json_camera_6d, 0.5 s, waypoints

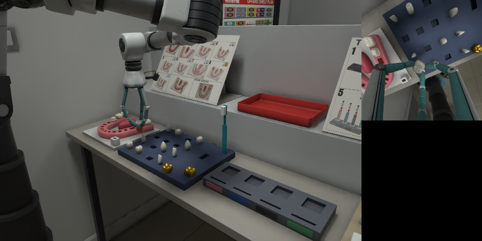R -162 9 1016, 3 94 35, -18 35 -92, 26, tips 0 -29 199, 13 9 202, -11 9 201. Base. Camera 466, -3 -93 -36
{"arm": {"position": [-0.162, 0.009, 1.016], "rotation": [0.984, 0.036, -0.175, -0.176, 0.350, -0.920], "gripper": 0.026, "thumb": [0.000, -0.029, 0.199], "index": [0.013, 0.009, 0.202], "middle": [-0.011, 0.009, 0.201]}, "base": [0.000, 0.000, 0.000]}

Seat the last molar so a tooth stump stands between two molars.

{"arm": {"position": [-0.209, -0.025, 1.143], "rotation": [0.907, -0.180, 0.381, 0.420, 0.308, -0.854], "gripper": 0.011, "thumb": [0.000, -0.022, 0.198], "index": [0.010, 0.005, 0.201], "middle": [-0.008, 0.005, 0.200]}, "base": [0.000, 0.000, 0.000]}
